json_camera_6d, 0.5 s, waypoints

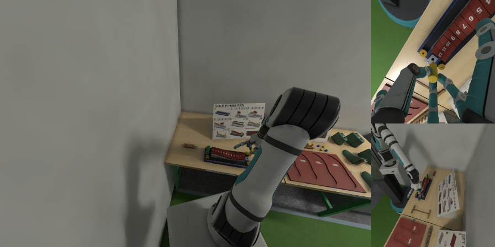R 443 180 820, -1 72 69, 43 -62 66, 15, tips 0 -15 146, 109 -36 131, 9 13 146, -9 13 147, -112 -36 130. Base. Camera 1634, 0 -72 -69
{"arm": {"position": [0.443, 0.180, 0.820], "rotation": [-0.901, -0.305, 0.307, 0.433, -0.619, 0.655], "gripper": 0.015, "thumb": [0.000, -0.015, 0.146], "index": [0.109, -0.036, 0.131], "middle": [0.009, 0.013, 0.146], "ring": [-0.009, 0.013, 0.147], "little": [-0.112, -0.036, 0.130]}, "base": [0.000, 0.000, 0.000]}

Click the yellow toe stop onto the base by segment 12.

{"arm": {"position": [0.445, 0.194, 0.832], "rotation": [-0.901, -0.300, 0.313, 0.433, -0.622, 0.652], "gripper": 0.000, "thumb": [0.000, 0.011, 0.127], "index": [0.111, -0.036, 0.129], "middle": [-0.005, -0.007, 0.131], "ring": [0.005, -0.008, 0.130], "little": [-0.111, -0.036, 0.130]}, "base": [0.000, 0.000, 0.000]}
